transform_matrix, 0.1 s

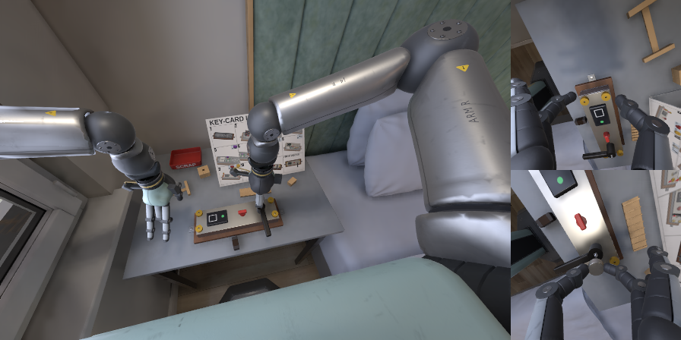R 421 -94 147, 0 -1 -100, 94 -34 0, 19, tips 0 -19 144, 23 82 144, 0 18 146, -23 86 142. L 436 190 154, 0 0 -100, 95 -33 0, 59, tips 0 39 145, 23 -100 131, 0 -38 147, -23 -99 132. Base. Camera 130 -15 656, 63 -13 -77, -20 -98 0
right matrix: 0.344 0.939 0.001 0.421 0.939 -0.344 -0.008 -0.094 -0.007 0.004 -1.000 0.147; gripper: 0.019; thumb: 0.000 -0.019 0.144; index: 0.023 0.082 0.144; middle: 0.000 0.018 0.146; ring: -0.023 0.086 0.142
left matrix: 0.325 0.946 0.002 0.436 0.946 -0.325 -0.004 0.190 -0.004 0.004 -1.000 0.154; gripper: 0.059; thumb: 0.000 0.039 0.145; index: 0.023 -0.100 0.131; middle: 0.000 -0.038 0.147; ring: -0.023 -0.099 0.132
base: 0.000 0.000 0.000

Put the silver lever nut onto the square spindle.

right matrix: 0.336 0.942 0.002 0.421 0.942 -0.336 0.000 -0.094 0.001 0.002 -1.000 0.146; gripper: 0.004; thumb: 0.000 -0.009 0.141; index: 0.023 0.081 0.144; middle: 0.000 0.003 0.141; ring: -0.023 0.089 0.140
left matrix: 0.325 0.946 0.002 0.436 0.946 -0.325 -0.005 0.191 -0.004 0.003 -1.000 0.154; index: 0.023 -0.103 0.129; ring: -0.023 -0.103 0.128
